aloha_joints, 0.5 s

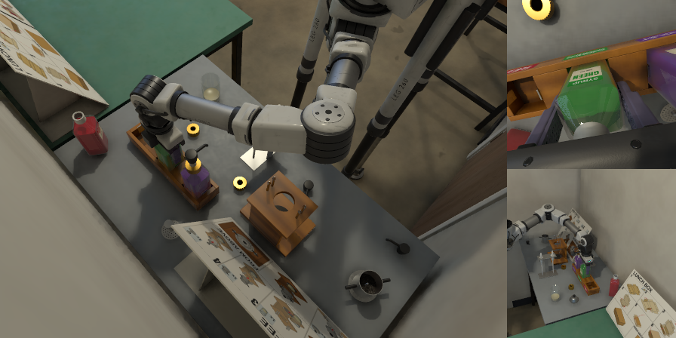R joints -31 103 100 105 80 77 -70, 704 -172 91, 0 0 -100, 3 100 0, 63. Torso joints 630. Base. Camera 908 269 899, -36 -27 -89, -69 72 6
[-0.543, 1.803, 1.741, 1.834, 1.391, 1.349, -1.225, 0.57, 0.630, 0.000, 0.000, 0.000]

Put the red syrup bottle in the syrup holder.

[-0.551, 1.831, 1.708, 1.837, 1.358, 1.373, -1.221, 0.65, 0.630, 0.000, 0.000, 0.000]
